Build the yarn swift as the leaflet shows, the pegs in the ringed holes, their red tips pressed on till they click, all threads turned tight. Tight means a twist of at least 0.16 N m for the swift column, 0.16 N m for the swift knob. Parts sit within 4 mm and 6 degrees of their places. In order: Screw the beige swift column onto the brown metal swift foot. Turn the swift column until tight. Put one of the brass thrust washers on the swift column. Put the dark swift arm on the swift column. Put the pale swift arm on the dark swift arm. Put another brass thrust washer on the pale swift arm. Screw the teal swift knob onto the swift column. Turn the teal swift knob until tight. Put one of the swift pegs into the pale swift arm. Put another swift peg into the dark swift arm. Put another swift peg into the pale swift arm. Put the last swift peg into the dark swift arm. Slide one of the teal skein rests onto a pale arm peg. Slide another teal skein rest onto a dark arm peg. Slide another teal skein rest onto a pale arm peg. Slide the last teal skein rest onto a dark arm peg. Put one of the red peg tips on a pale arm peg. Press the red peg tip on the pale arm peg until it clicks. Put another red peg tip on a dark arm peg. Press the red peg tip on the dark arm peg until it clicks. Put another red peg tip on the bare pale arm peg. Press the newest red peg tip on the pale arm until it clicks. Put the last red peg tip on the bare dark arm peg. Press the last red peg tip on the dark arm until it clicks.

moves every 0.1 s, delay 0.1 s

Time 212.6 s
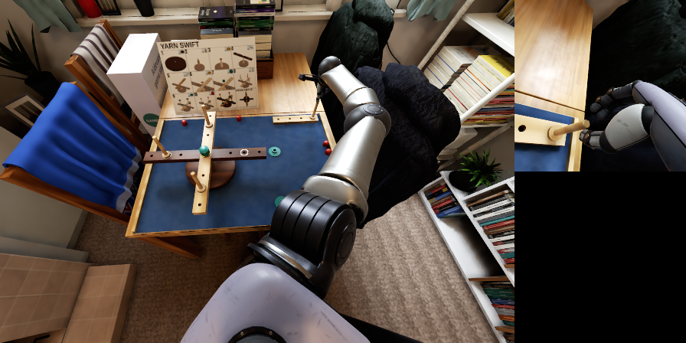C559 R567632421500600500544500590026t512520605i520559605m505559605r492534555e562577325 E448559

hold
R499508499
R498519498
R500525499
R500527498
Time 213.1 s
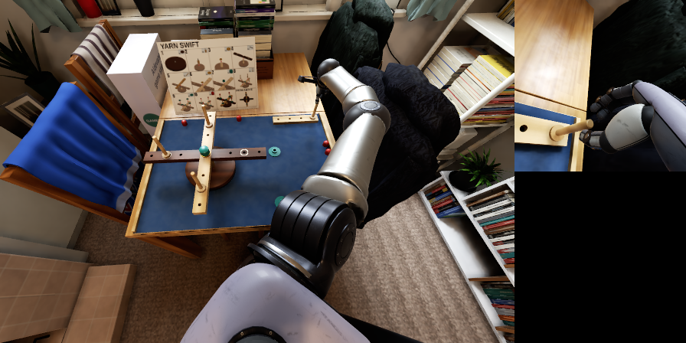C559 R567637421500600500544500590026t512520605i520559605m505559605r492534555e559573327 E448559

R500524499
R499520499
R499513499
hold
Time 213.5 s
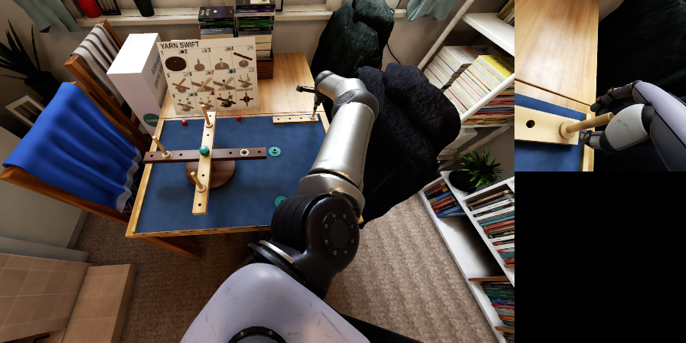C559 R568645421500600500545500589026t512520605i520559605m505559605r492534555e552573330 E448559

hold
R499498498
hold
hold
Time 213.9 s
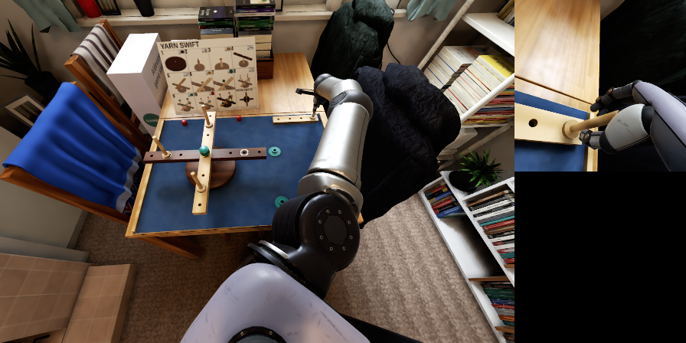C559 R567646421500600500545500590026t512520605i520559605m505559605r492534555e552573330 E448559

Rt500503500i500497500m500499501
Rt500505500i500495500m500496501
Rt500505500i500495500
Rt500505500i500495500m500494500
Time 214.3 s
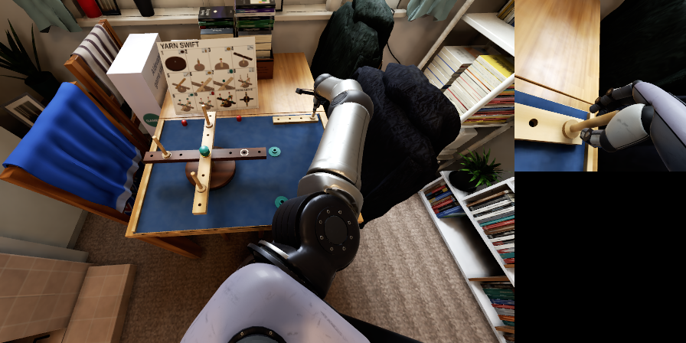C559 R567646421500600500545500590019t512524605i520555605m505556606r492534555e552573330 E448559

Rt500505500i500495500m500494500
Rt500504500i500495500m500494500
Rt500505500i500494500m500494500
Rt500505500i500494500m500494500
